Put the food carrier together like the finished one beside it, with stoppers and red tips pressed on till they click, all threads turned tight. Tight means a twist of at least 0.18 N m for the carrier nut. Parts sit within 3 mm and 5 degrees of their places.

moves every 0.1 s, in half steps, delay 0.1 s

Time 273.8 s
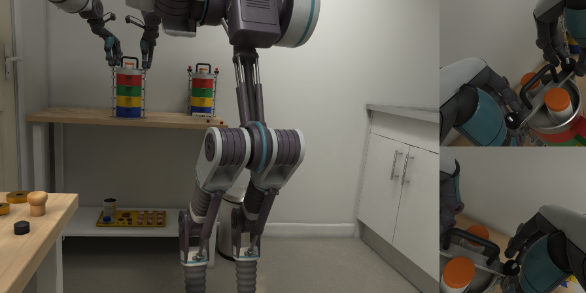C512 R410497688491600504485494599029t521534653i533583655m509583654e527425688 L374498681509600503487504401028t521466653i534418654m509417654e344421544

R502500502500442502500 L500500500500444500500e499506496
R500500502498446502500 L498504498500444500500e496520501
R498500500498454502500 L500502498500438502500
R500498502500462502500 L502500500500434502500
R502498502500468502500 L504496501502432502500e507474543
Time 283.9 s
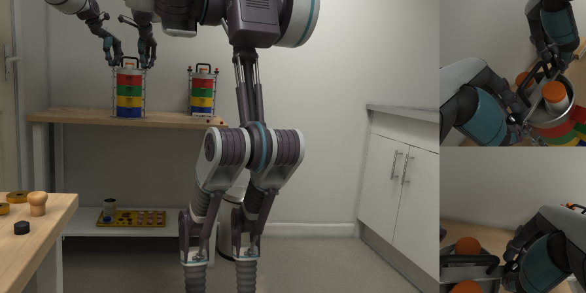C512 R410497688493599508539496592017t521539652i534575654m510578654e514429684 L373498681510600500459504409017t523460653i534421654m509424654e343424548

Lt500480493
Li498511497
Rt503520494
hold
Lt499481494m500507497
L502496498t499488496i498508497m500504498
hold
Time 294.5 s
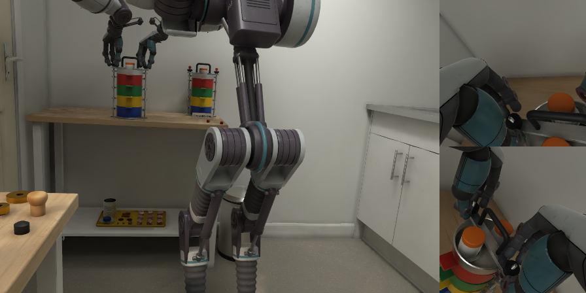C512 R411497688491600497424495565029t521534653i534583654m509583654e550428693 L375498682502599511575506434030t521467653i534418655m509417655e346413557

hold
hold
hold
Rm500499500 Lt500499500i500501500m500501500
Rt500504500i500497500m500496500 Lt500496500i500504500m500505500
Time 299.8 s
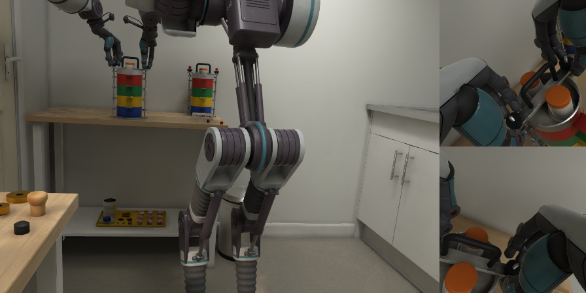C512 R411498688492600504493495600028t521534653i534582654m509583654e527425688 L374498681510600502483504402029t521466653i534418654m509418654e344421545

R500500502500440502500 L500502498500444502500e501494496
R498500502498446502500 L498502500500442502500e497516505
R500500502498456502500 L500500500500436502500
R502500502497462503500 L502500500502430502500
R502500502499464504500 L504498501502428502500e509474551
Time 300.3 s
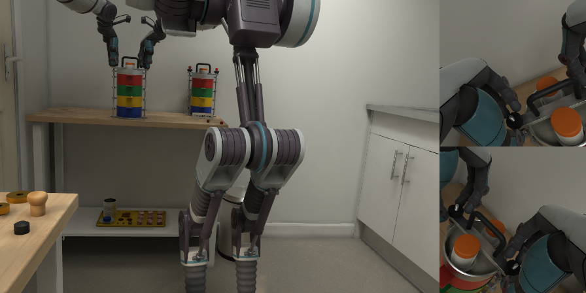C512 R411498688491600499441496581028t521534653i534582654m509583654e545427692 L374498681506600507539504408029t521466653i534417654m509417654e344419547

R502500502500464502500 L504500501500430502500
R500500502500468502500 L502500500500442502500
R500500502 L500502500500466502500
hold
hold
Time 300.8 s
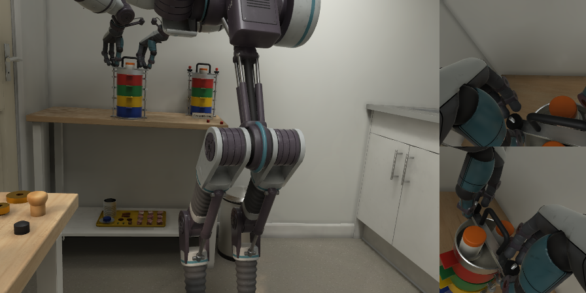C512 R411497688490599496424495565028t521534653i534582654m509583654e550429693 L375498681501600510576505436029t521466653i534417654m509417654e346413557

R498500498500500500500
R500500500
hold
L500502502
hold
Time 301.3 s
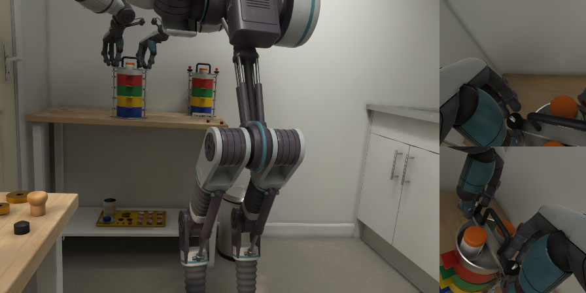C512 R411497688490599496424495565028t521534653i534582654m509583654e550429693 L374498681501600509576505436029t521466653i534417654m509417654e346413557

hold
L500500500
hold
Rm500499500
Rt500503500i500497500m500496500 Lt500497500i500503500m500504500
Rt500504500i500496500m500495500 Li500504500m500505500
Rm500495500 Lt500496500
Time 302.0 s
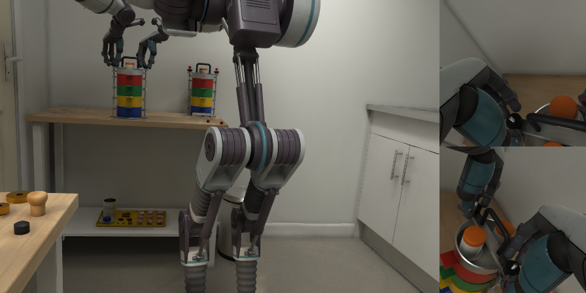C512 R411497688490599496424495565025t522535653i534581654m509581654e550429693 L374498681501600509576505436026t521465653i534419654m509419654e346413558

Rt500499500i500496500m500496500 Li500504500m500505500
Rt500502499i499500500m500499499 Lt501499500i499500500m500501500
Rt502518495i498493498m499492497 Lt502484496i498508498m500508497
Rt504534488i498486495m499486493 Lt504469489i497514495m499514493
Rt505540483i498482493m498482491 Lt504463485i498518494m499517492
R500500500500510500500t504537484i498483494 L500500500500518500500t504466486i498517494m499515493
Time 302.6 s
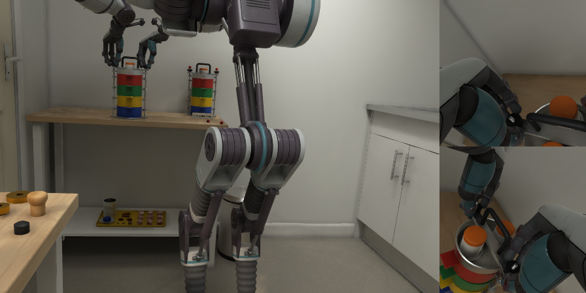C512 R411497688490599496424495565018t522538653i533577654m509577654e550429693 L374498681501600509576505436018t521461653i533422654m509424654e346413558

R498498500500522498500t504536485m499482492 L500498502500542500500t504467487i498518494m500515493
R498498500500530498500t503534487 L496498499500560498500t504469488m500515494
R498498500500534500500t503529489i497486496m500485494 L496498499500566498500t503472489i498516494m500513494
R500498498500534500500t503529489i498488496 L500498500500568498500t502474491i498515495m499512495
R500500500500536500500t503525492i498491497m499487495 L502500500500566498500t501478493i498513496m499510496
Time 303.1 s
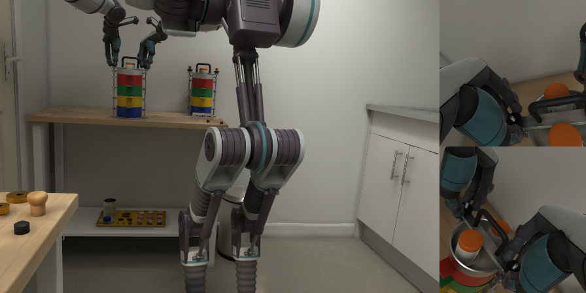C512 R411497688490599498437495578016t521539652i534575654m509577654e546428692 L374498681505600508548504412017t522460652i534422654m509425654e344418548

R500500500500544498500t503521493i499492497m499489495e449486489 L500500500500562498500t501480493i497512496m499509496
R500500498500552498500t502517495i499494498m499490496 L500498500500558498500t502481494i497511497m499508497
R498500498502556498500t502518495 L500500500500556498500t502482495i498510497
R498500498502570498500 L498500502500554500500i499511497m500508497
R499500496500592498500t503521493i498492497m500489495 L500500502500554500500t501481494
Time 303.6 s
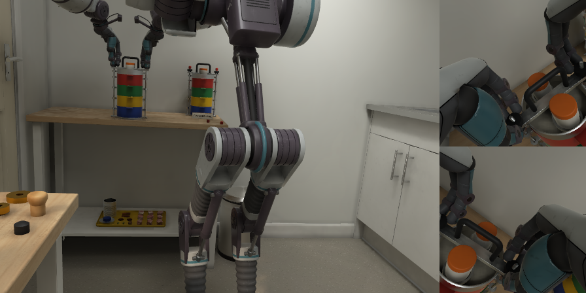C512 R411498688490599503479495598018t521539653i534576654m508578654e530426689 L374498681509600503490504401017t522461653i534422654m508425654e343421545

R497500495500596498500 L500500502500550498500
R497500497501582496500 L498500500500542498500t500482494m500507497
R497500497501552496500t503522493i499491497m499488495 L500498500500528498500t500483495
R498498498500524498500t503524492i499490497m499486495 L502498500500514500500t500484495i498511497
Rt504525491i498489496m499485494 Li498510497
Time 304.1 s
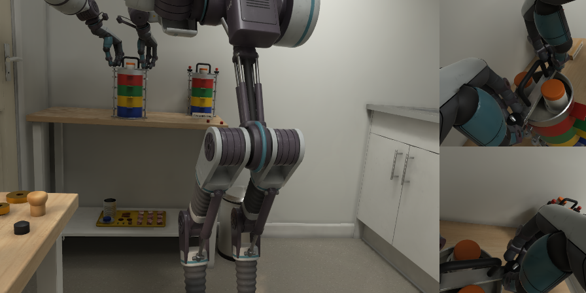C512 R411498688494600508541496591017t521539653i533576654m509578654e513429683 L374498682510599500457505410017t522461653i535422655m509425654e343424549

hold
Rt503518495i498493498m500489496
Rt503516495i499494498
L500498498
R498496498t503517495i499493498
Rt503520494i499492497m499488495 L500496498
Rt503522493i499490497m499486494
Rt503523492
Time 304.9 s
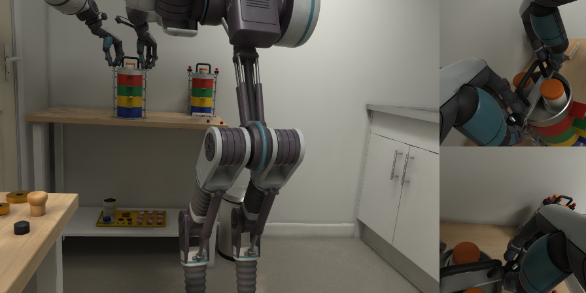C512 R410498688495600508544495590017t521539653i534576654m509578655e512429682 L374498681510600500456504410017t522461653i534422655m509425654e343424549

hold
R500498498
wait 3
Rt503518494i498492497m499489495 Lt500487496i498508497m500505498
Rt501507498i499497499m500496498 Lt500495499i499503499m500502499
Rt500499500i500501500m500501500 Lt500501500i500499500m500499500
L500498498
Ri500501500m500501500 L500498498i500499500m500499500
R500500500t501500500i500501500 Lt500500499i500499500m500499500
Rt500498500i500502500m500502500 Lt500502500i500497500m500497500
Rt500497500i500503500m500503500 Lt500504500i500496500m500496500
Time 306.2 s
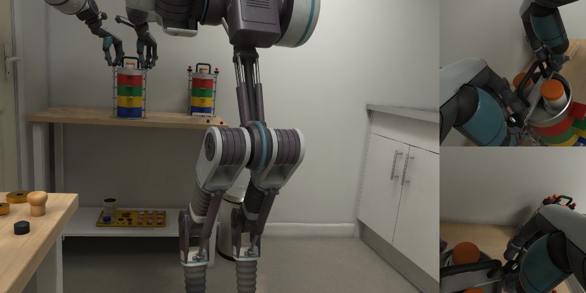C512 R410497688494600508544495590022t521537653i534579654m509581655e512429682 L374498681510600500456504410023t521464653i534420655m509422654e343424549

Rm500503500 Lt500503500i500497500
Lt500501500i500499500m500497500
R500500500500498500500i500501500m500500499 L500500500500498500500
R500500500500478500500t501499500i500501500 L500500500500486500500
R502498500500452500500m500499500 L500500500500472500500
R504498501500422500500 L502500498500460500500
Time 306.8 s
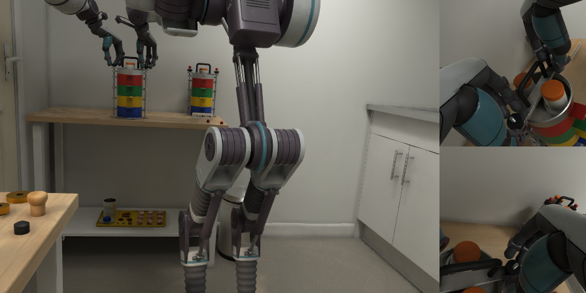C512 R410498688494600507534495594028t521534653i534582654m509583654e516427684 L374498681510600501462504408029t521466653i534417655m509418654e343423547

R506498501500402502500i500501500 L503498497500452502500t500501500
R505498503500410502500 L504498499500448502500
R505498503500428502500 L504500501500446500500e503482486
R500500502498440502500 L500502500500444500500e499502494
R498502502498446502500 L498504498500444502500e496518499
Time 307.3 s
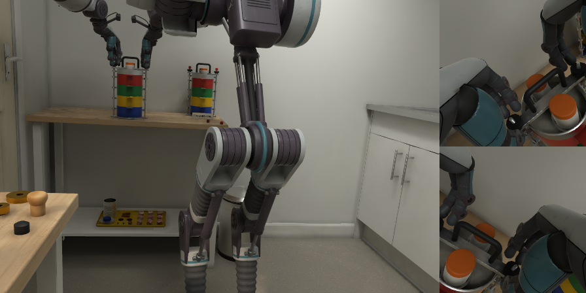C512 R411497688491600502464495593028t522534653i534583654m509583655e538426691 L375498681509600504505504400029t521467653i534417655m509418654e344419544

R500500500498454502500 L500500500500438502500
R502500500498462502500 L502500498500434502500
R503498503499466504500 L504494501502432502500e507476543
R502502502500466502500 L504498501500432502500
R502502502498468502500 L502502500500436502500
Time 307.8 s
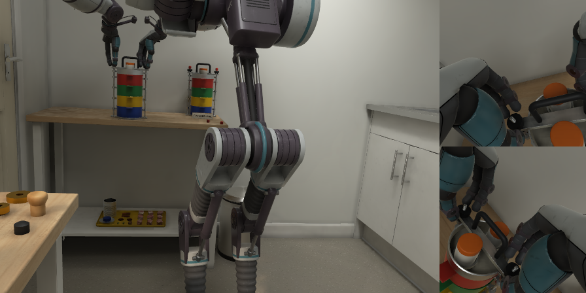C512 R411497688490600498435495576029t521533653i534583654m509583655e546428692 L374497681505600508553505415029t521467653i534417655m509418654e344418548

R500502502498478502500 L500502500500458502500
R500502502500490502500 L500504500498482502500
hold
hold
L500500498500500500500
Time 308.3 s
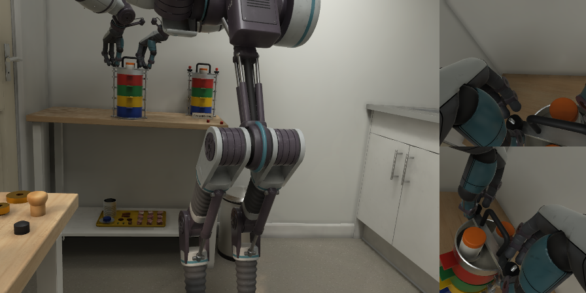C512 R411497688490599497423494564029t522533653i534583654m509583655e550429693 L374498681501600509576505436029t521467653i534417655m509418654e346413558

L500500500
R502500500
R502502500
hold
hold
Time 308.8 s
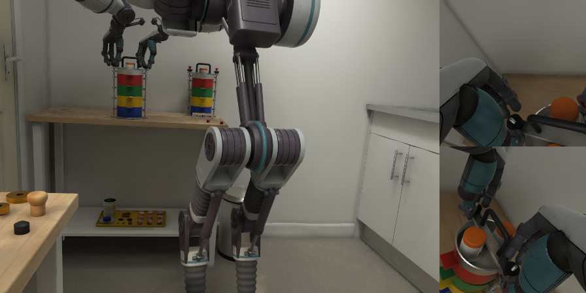C512 R411497688490599497423494564029t522533653i534583654m509583655e550429693 L374498681501600509576505436029t521467653i534417655m509418654e346413557

hold
Rt500502500i500499500m500497500 Lt500498500i500503500m500503500
Rt500504500i500496500m500495500 Lt500496500i500505500m500505500
Rm500495500 Li500505500m500505500
Rt500499500i500496500m500495500 Lt500497500i500505500m500504500
Ri500496500 Lt500499500i499501500m500501500
